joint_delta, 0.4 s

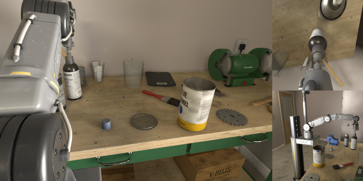R joints 2 60 7 35 -6 85 2, 715 2 1107, 0 0 -100, -1 100 0, 40. Torso joints 580. Base. Camera -134 -110 1357, 87 -21 -45, -22 -98 4

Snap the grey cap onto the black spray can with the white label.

R502493500509501499500500 B500500500
